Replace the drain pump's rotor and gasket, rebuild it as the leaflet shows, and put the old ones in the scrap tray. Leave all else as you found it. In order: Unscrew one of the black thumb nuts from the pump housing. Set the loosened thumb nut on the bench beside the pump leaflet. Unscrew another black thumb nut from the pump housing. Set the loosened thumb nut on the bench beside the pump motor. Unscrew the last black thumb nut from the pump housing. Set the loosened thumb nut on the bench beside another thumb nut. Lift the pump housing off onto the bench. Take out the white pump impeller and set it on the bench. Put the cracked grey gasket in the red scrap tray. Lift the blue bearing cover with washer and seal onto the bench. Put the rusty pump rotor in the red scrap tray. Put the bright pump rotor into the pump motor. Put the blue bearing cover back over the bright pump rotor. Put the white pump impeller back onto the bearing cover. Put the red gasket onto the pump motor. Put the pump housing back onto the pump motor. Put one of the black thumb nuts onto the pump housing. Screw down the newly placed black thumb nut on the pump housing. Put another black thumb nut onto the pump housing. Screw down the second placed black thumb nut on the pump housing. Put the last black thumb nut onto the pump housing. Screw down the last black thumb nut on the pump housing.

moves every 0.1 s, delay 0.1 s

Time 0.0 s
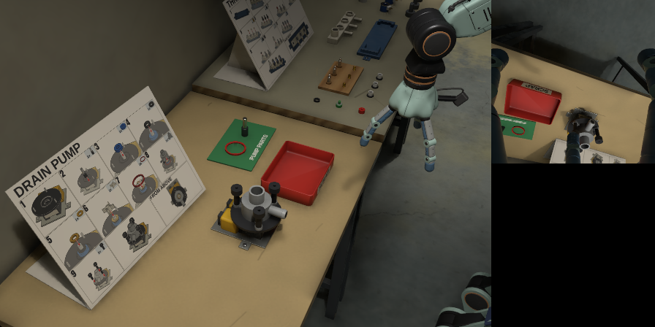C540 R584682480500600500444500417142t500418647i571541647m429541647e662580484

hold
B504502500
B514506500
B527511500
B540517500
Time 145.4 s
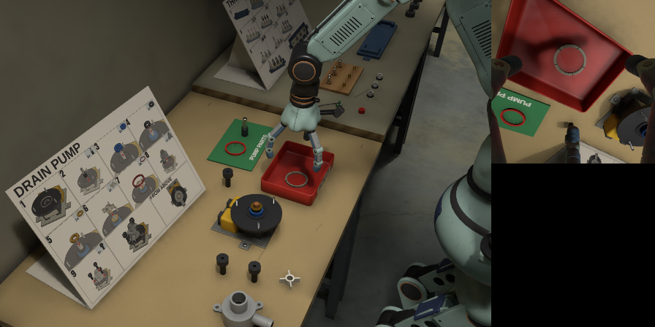C540 R533717515500600500459500409118t500433647i558534647m442533647e593592502

R486495479500496500500t500506500i490494500m511494500
R482498473500496500500t500508500i490494500m511493500
R480500469500496500500t500508500i490494500m511494500
R480500468499496500500t500508500i490494498m511494495
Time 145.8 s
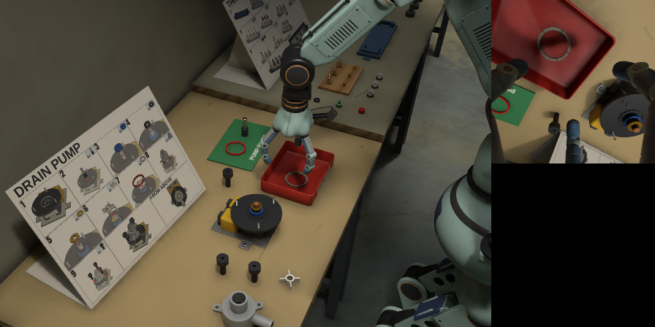C540 R527715505500600501464500407095t500440647i547527647m455526646e590593498

R480500469499496500500t500508500i490494494m510494491
R480501469500496500500t500508500i490494490m511493487
R481504469500497500500t500509499i490494488m504498494
R481506470499497501500t500512493i496498494m504498494
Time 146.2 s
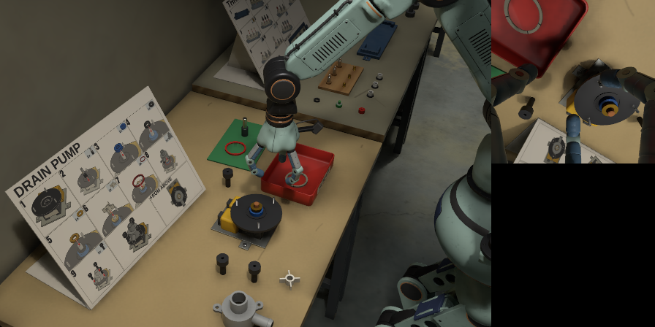C540 R518715492500600501470501405067t500450647i534519641m469518638e585596493

R483507473499496501500t500512490i496498495
R485509477500496500500t500512488m502499498
R488510481500497500500t500508496i496498497m503498498
R490511485499497501500t500502503i494496497m506496498
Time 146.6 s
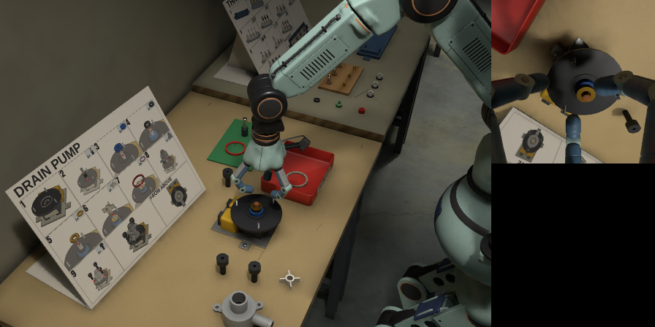C540 R511718480500600500475501403050t500465637i527516633m473516632e578601487

R493512490t500498502i501500500m500500501
R497512496500499500500t500501496i502501501m498501501
R499512499t500501496i500500501m499500500
R500511499t500502496i501501501m498501500
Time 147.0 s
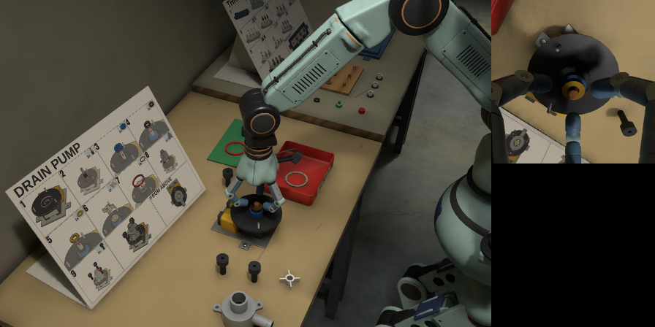C540 R508723475500600500478500402045t500467637i526514632m475514632e574605485

R500511500
R500510500
R500507500
hold
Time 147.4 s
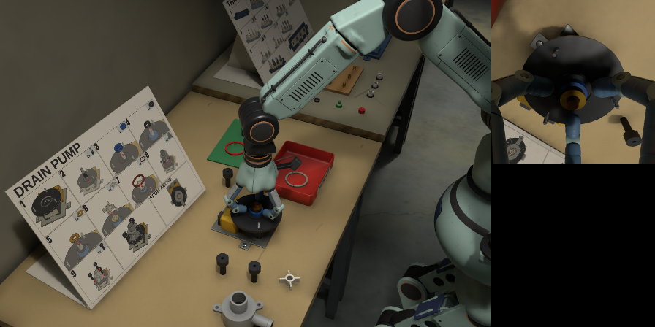C540 R508728475500600500478500402045t500469633i526515633m473515632e572608485

hold
Ri499499500m501500500
Rt500503500i496497500m504498500
hold
Ri495498500m504498500
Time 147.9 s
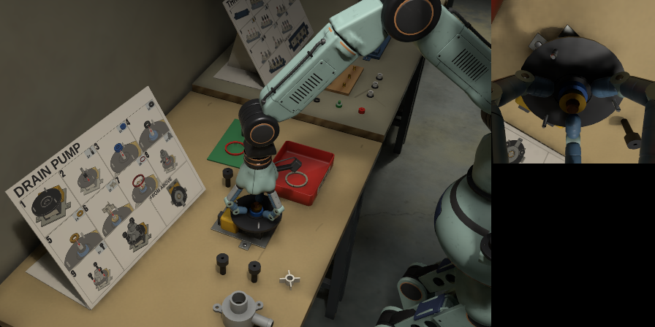C540 R508729475500600500478500402042t500471633i524514633m475514632e572608485

Rt500506500i495498500m504498500
Ri495498500m504498500
Ri496497500m504498500
Rt500503500i496497500m504498500
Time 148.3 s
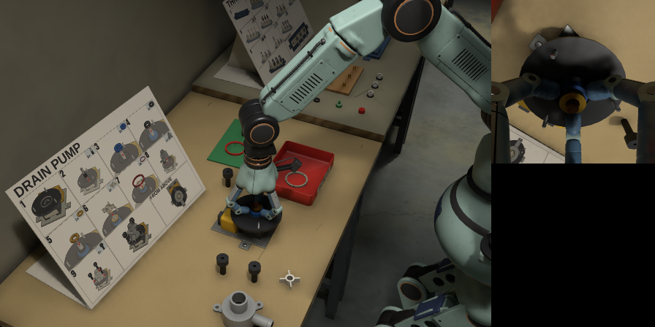C540 R508729475500600500478500402031t500476633i519511633m479512632e572608485

Rt500503500i496497500m504498500
Rt500503500i500500499m504497500
Rt500499499i499500499m500499500
Rt500502498i495497497m504497497
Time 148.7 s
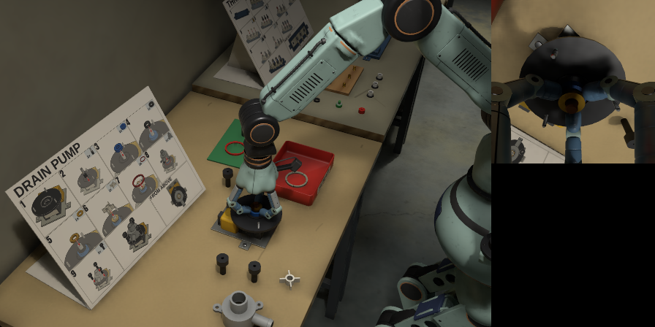C540 R508728475500600500478500402026t500478633i517510633m482511633e572608485

Rt500503498i494497497m505497497
Rt500504498i493496497m506497497
Rt500505497i493496496m506497496
Ri492495496m507496496
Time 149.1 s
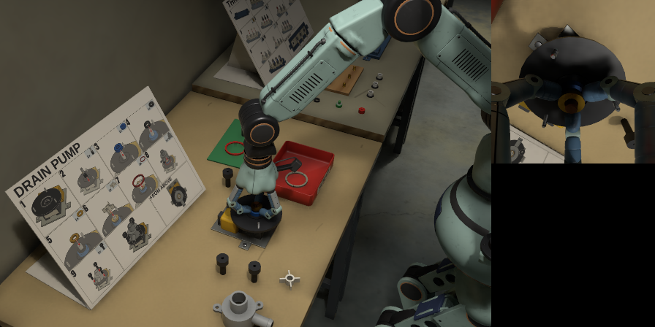C540 R508728475500600500478500402025t500478632i517510633m482510632e572608485

Rt500506497i491495495m508496495
hold
Rm509496495
Rt500507496i490494494
R500497500
R500491500m510495494
R500487500
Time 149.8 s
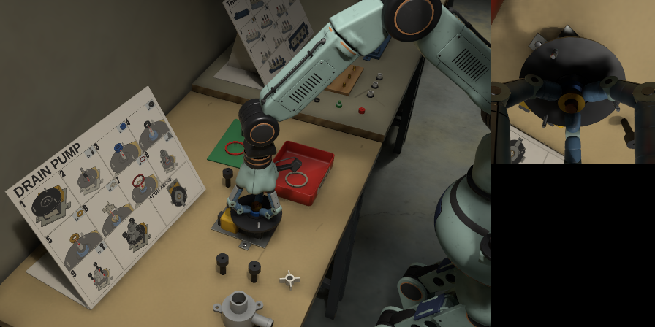C540 R508728475500600500478500402025t500478632i516510633m482510633e572608485

R500485500i489493493
R500484500
R500484500
R503485499
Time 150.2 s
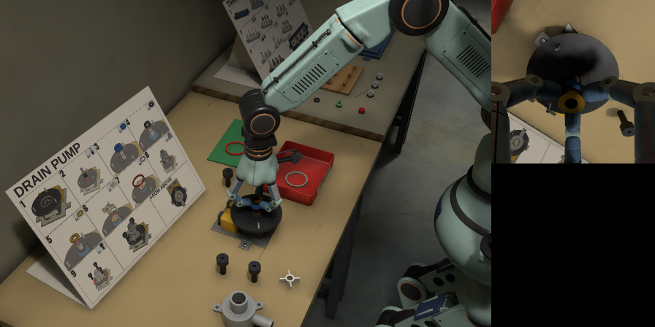C540 R508722475500600500478500402025t500478633i516510633m482510633e575605485

R507486497500499500500
R515489495500497500500
R523493492500496500500
R529498489500496500500t500508495i488493492m511495493
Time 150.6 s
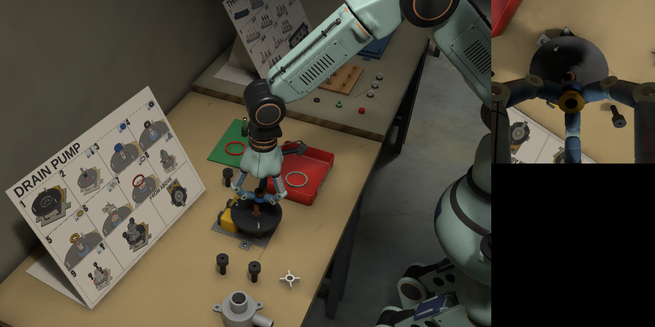C540 R511716474500600500480500402025t500478633i516510633m482510633e579600485

R533502488500497499500
R534507488500497499500i488492492
R531511489500496500500
R526515490500496500500
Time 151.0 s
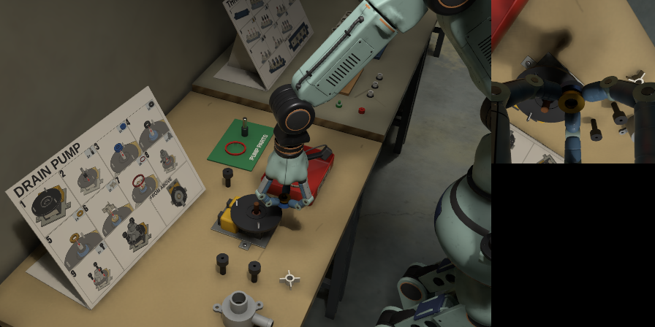C540 R525717469500600500485500401025t500478632i516510633m482510632e587594484

R523519491500496499500
R518523493499496499500
R515528495499496500500
R510530496500497500500
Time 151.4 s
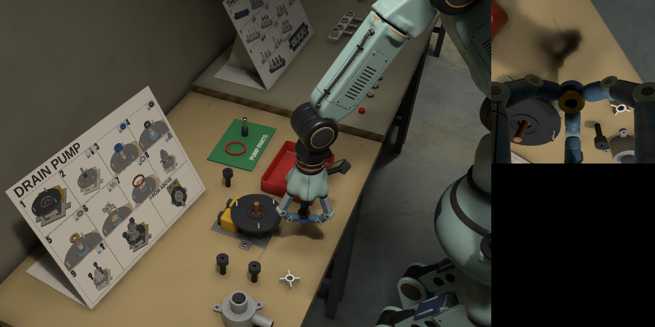C540 R535725465500600500492500400025t500478632i516510633m482510632e587594482

R506529498500498500500
R503525499500498500500
R501518500
R500513500
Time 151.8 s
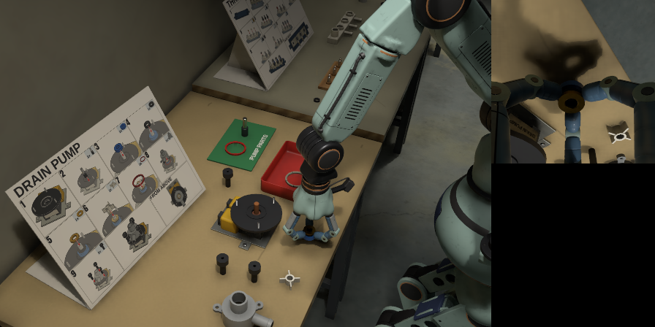C540 R538737464500600500495500400025t500478632i516510633m482510632e580600480

R500511500
R500507500
hold
hold
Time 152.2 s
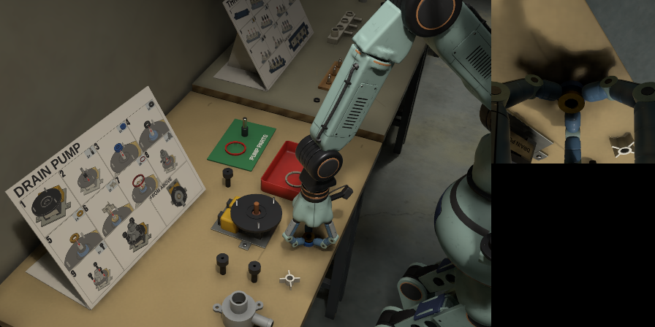C540 R538742464500600500496500400025t500478632i516510633m482510632e577603479

R500500500
hold
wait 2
Rt500507497i490493493m509496495
Rt500503499i496497498m504498498
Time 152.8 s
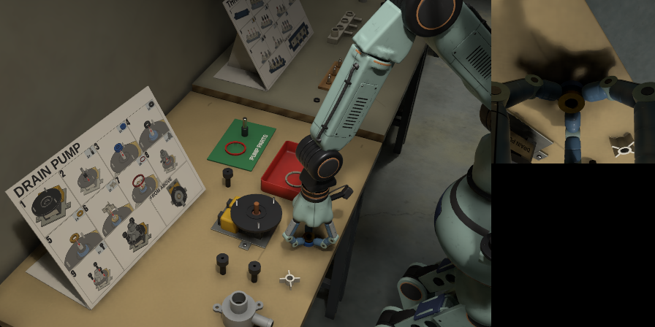C540 R538741464500600500496500400025t500478632i516510633m482510632e577603479

Rt500499500i501500500m499500500
Rt500497500i503502500m497502500
Rt500495500i505503500m495503500
Ri506504500
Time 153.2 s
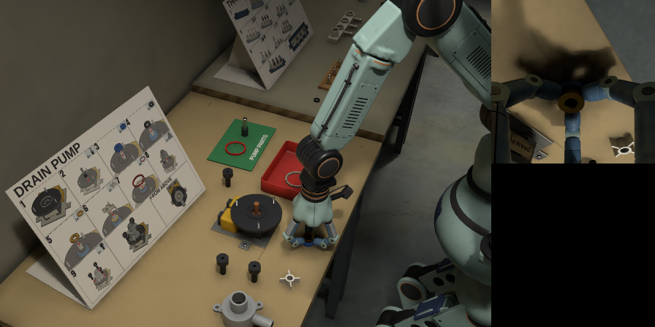C540 R538741464500600500496500400027t500477633i517510633m482510632e577603479

Rt500498500i504502500
Rm499501500
R500499500t500501500
R500493500
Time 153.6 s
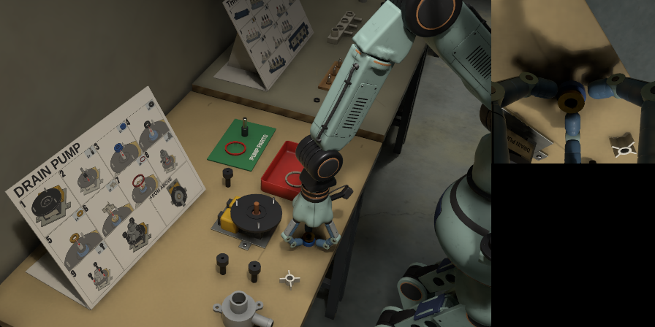C540 R538742464500600500496500400037t500473633i522513633m477512633e577603479

R500485500
R498474501
R496466502
R489465504
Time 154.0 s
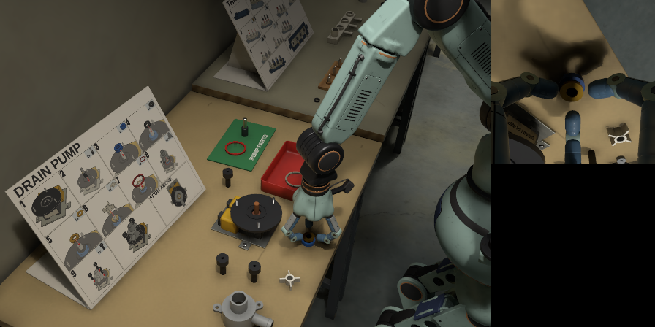C540 R537733464500600500496500400036t500474633i522513633m477513633e584597481

R482468507
R472474510
R464479512
R458487515
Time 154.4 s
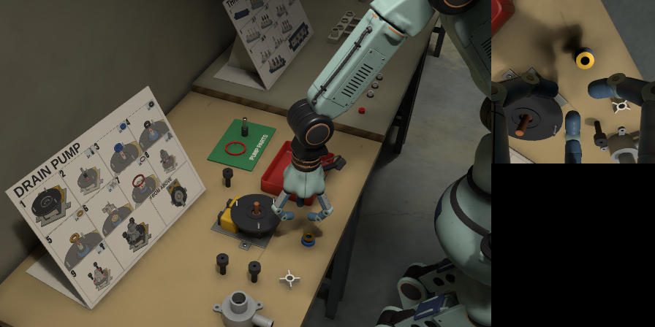C540 R530721467500600500496500400036t500474633i522513633m477513633e587594483

R455494516
R461502515
R471509511
R484514506
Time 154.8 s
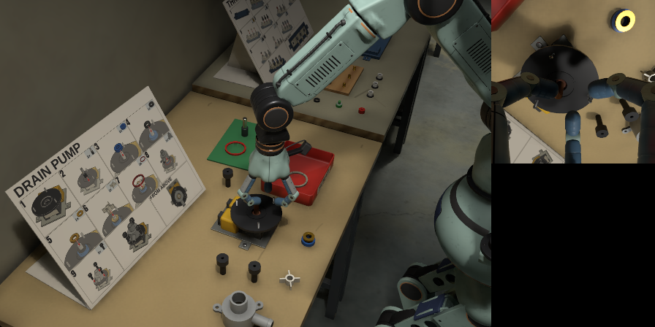C540 R512718473501600500496500400036t500474633i522513633m477513633e579601485

R493517502
R498517500
R500516500
R501510500
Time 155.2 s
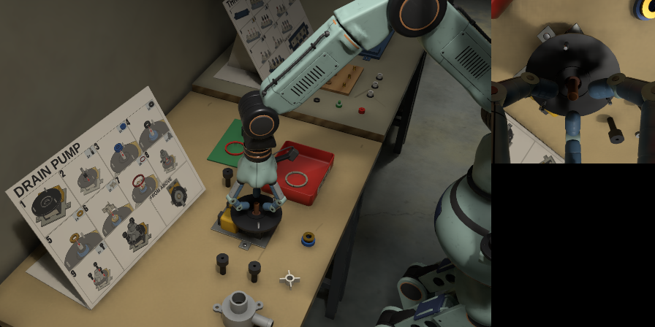C540 R507725475500600500496500400036t500474633i522513633m477513633e574606485

hold
R500500500
hold
Rt500505500i495498500m504498500
hold
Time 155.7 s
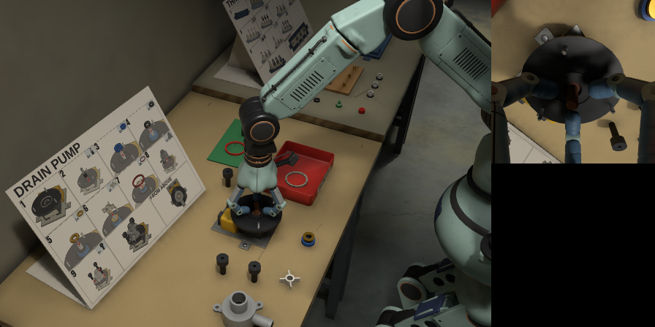C540 R508727475500600500496500400036t500474633i522513633m477513633e573607485

Ri495497500m504498500
Rt500503500i495497500m504498500
Rt500503500i495497500m504498500
Rt500503500i495497500m504498500
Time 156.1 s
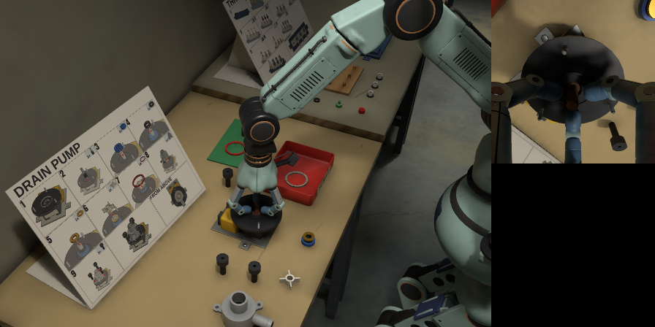C540 R508727475500600500496500400025t500479633i517510633m482511633e573607485

Rt500504500i495497500m504497500
Rt500504500i495497500m504497500
Rt500504500i495497500m504497500
Rt500504500i495497500m505498500
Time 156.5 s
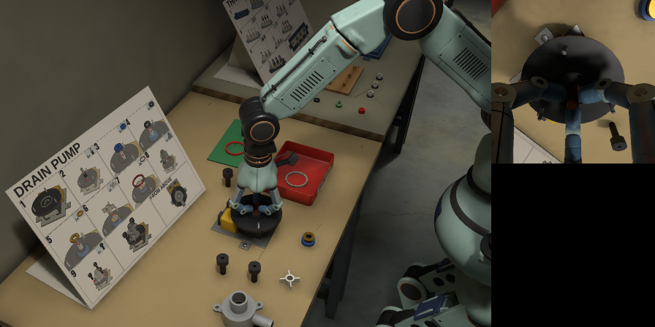C540 R508727475500600500496500400014t500484633i511507633m486508633e573607485

Rt500505500i495497500m505498500
Rt500501499i498498498m502499499
Rt500503497i494497495m505497496
Rt500505495i491495491m508495492
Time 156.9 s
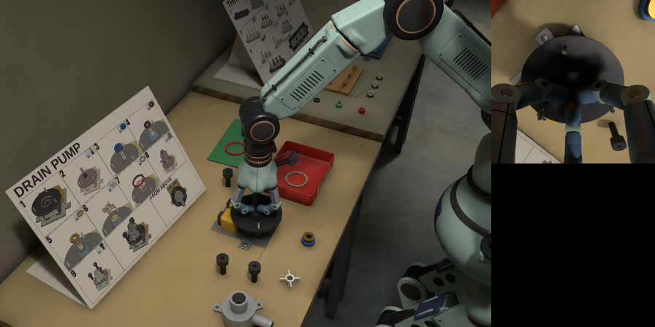C540 R508727475500600500496500400008t500487634i509505634m489506634e573607485

Rt500506495m509495493
Rt500504497i494497495m506497496
R500499500t500503498
R500492500
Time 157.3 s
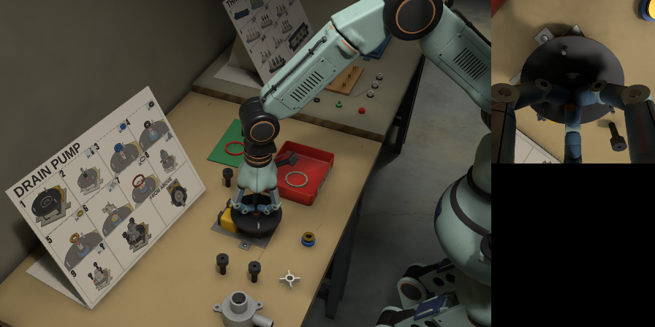C540 R508727475500600500496500400007t500487632i508505632m490506632e573607485

R500483500m505497496
R500477500
R501474501
R504475506
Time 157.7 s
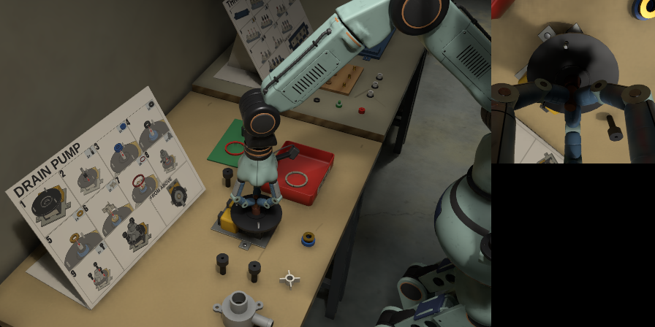C540 R508721475500600500496500400007t500487632i508505632m489506632e575604485

R508480513
R515487525
R523492537
R529497545
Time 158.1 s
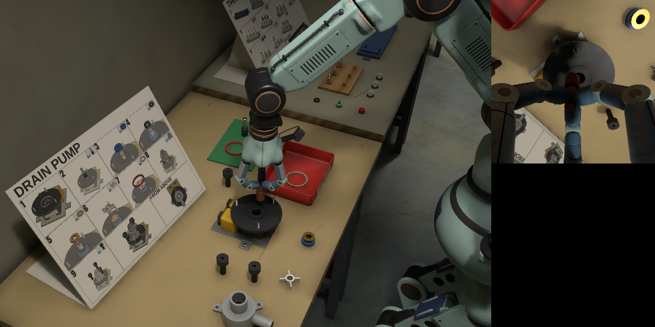C540 R511712481500600500496500400007t500487632i508505632m489506632e582598488

R531502548
R530507547
R528512543t500505497i493496495m507496495
R524517538i492495494
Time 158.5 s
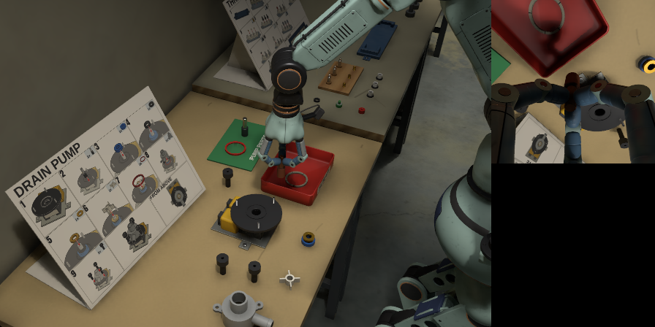C540 R524713501499600499496499400007t500487632i508505632m489506632e590593497

R519521531m508495495
R514526522
R509529514
R505525507
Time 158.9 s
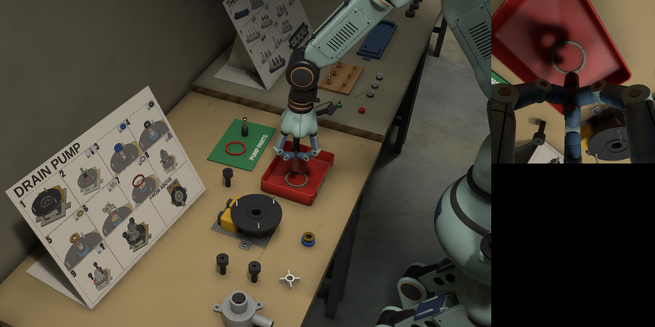C540 R533722515500600499496499400007t500487632i508504632m490505632e589594503

R502519503
R500514501i493497495m506496495
R500511500t500503498i494497496m505497496
R500506499
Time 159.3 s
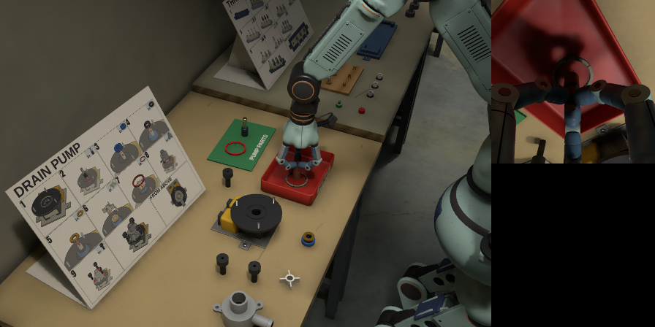C540 R534731517500600500496500400007t500487632i508504632m490505632e585599505

hold
R500501500t500504498i493497496m506497496
Rt500505498i493496495m507496496
Rt500504498i494497496m506497496
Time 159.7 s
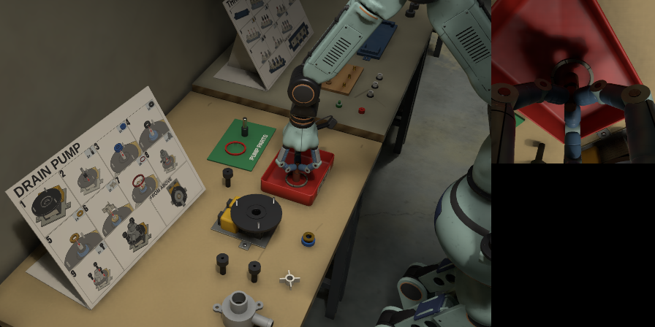C540 R534733517500600500496500400007t500487632i508504632m489505631e584599505

Rt500501499i497499498m502499498
Rt500499500i501500500m499500500
Rt500497500i503501500m497501500
Rt500495500i504502500m496502500
Rt500492500i510506500m493504500
Rt500495501m495504501
Ri506504501
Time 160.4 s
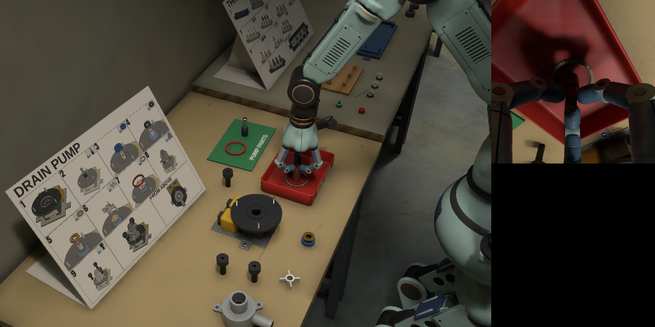C540 R534733517500600500496500400017t500481632i513507632m485508631e584599505

R500499500
R500493500
R500485500
R499480501
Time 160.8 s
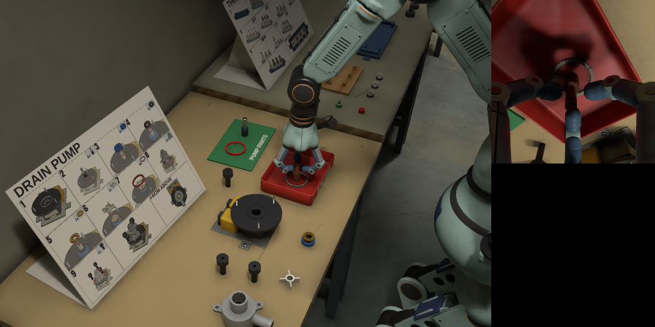C540 R534732517500600500496500400027t500479633i518511633m482510632e584599505

R497479504
R491481513
R483484523
R475488533
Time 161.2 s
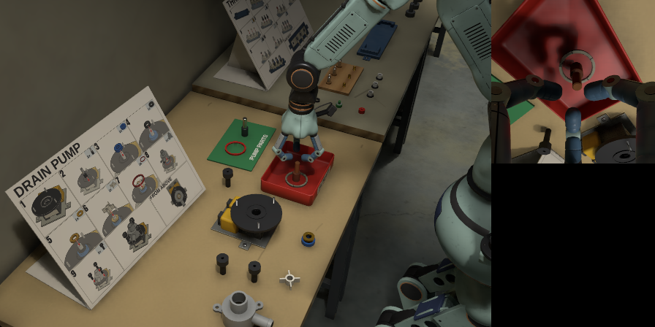C540 R532723519500600500496500400027t500479633i518511633m482510632e589595505

R469491541
R467495545
R466498545
R466499545
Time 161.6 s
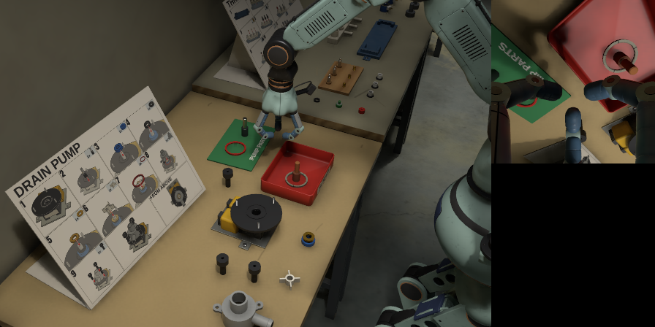C540 R520719536500600499496499400027t500479633i518511633m482510632e583602512

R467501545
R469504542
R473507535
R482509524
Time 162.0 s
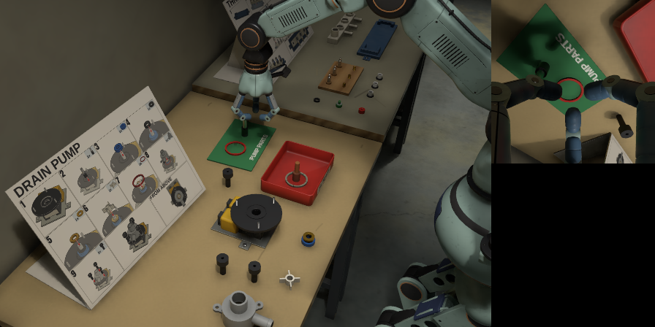C540 R506719555500600499496499400027t500479633i518511633m482510632e574616521

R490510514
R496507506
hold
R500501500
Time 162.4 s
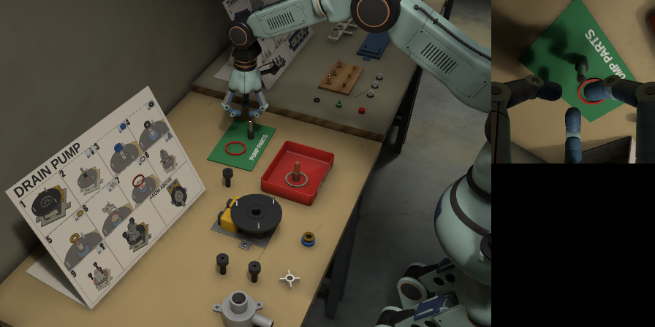C540 R500723562500600499496499400027t500479633i518511633m482510632e570625525

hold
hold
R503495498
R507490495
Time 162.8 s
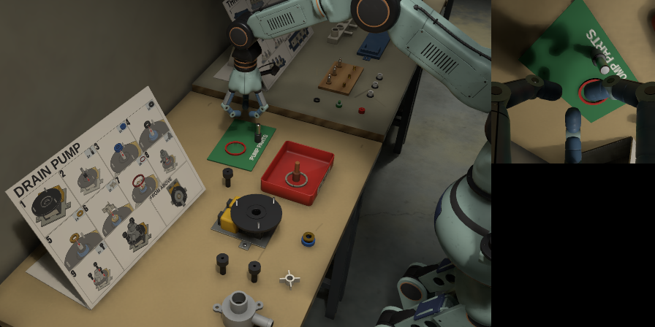C540 R500723562500600500496500400027t500479633i518511633m482510632e570624525

R515492490
R522499487
R519505489
R511508494
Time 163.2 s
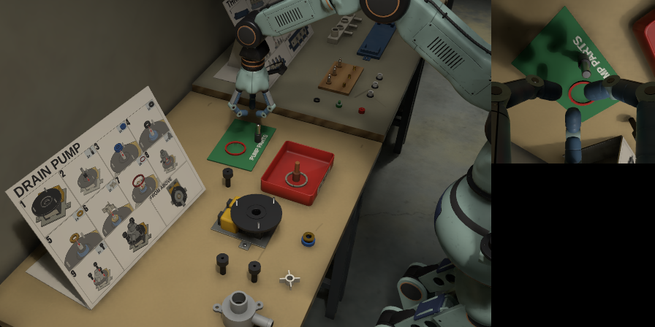C540 R506721558499600500496500400027t500479633i518511633m482510632e574617522

R505507498
hold
R500500500
hold
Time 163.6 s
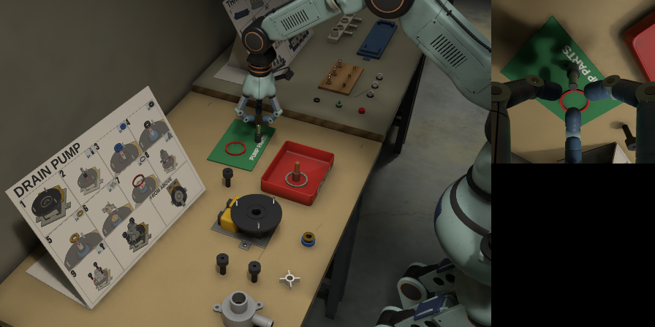C540 R510723557500600500496500400027t500479633i518511633m482510632e576615522

R500501500
R500506500
R499512500
R499516500
R500516500
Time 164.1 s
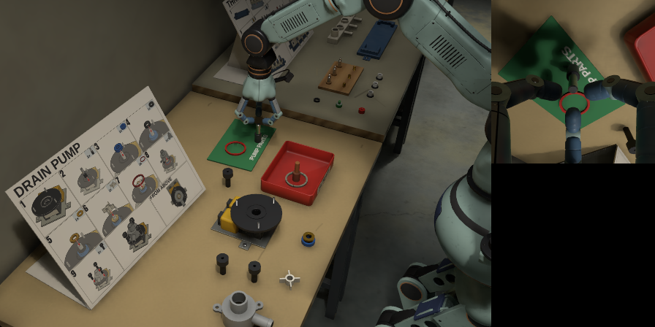C540 R509726557500600500496500400027t500479633i518511633m482510632e575617522

R500513500
R500510500
R500506500
hold
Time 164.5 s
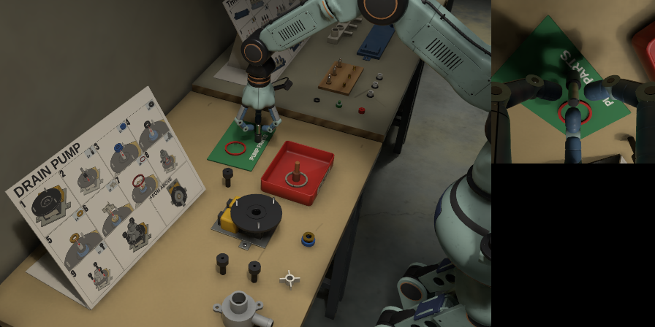C540 R509732557500600500496500400027t500479633i518511633m482510632e573619523

hold
Rt500506500i495497500m504498500
hold
Rm504498500
Rt500504500i495497499m504497500
